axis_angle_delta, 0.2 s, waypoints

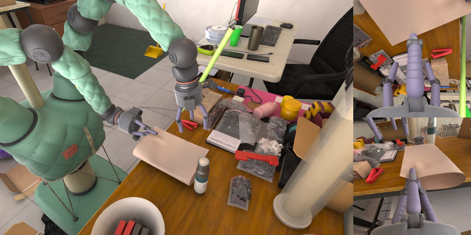R 501 124 37, 100 1 -2, 2 -91 41, 3. L 629 172 113, 18 1 -98, -98 -3 -18, 78. Camera 846 -292 582, -39 65 -65, 85 52 0

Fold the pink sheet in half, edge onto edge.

right position: 0.0 -0.4 0.7; rotation: 1.00 0.04 0.00 2.1; gripper: 0.1
left position: 0.0 0.0 0.0
